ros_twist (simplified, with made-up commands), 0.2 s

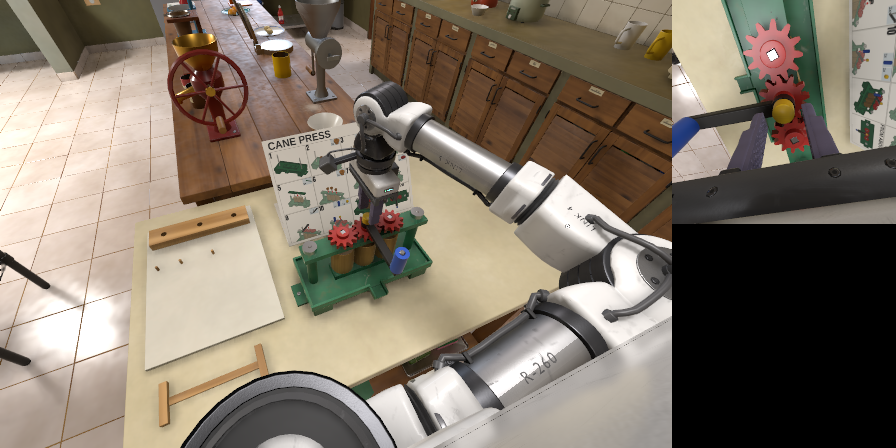R 609 -251 246, 1 -1 -100, 100 1 1, 38. Base. Head -22 49. Camera 242 -29 685, 61 -25 -75, -37 -93 0

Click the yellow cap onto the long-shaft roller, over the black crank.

twist: {linear: {x: 0.002, y: -0.002, z: -0.052}, angular: {x: 0.00, y: 0.00, z: 0.00}}
gripper: {position: 0.038}
cmd_vel: {linear: {x: 0.000, y: 0.000}, angular: {z: 0.00}}
head: {pan: 0.00, tilt: 0.00}
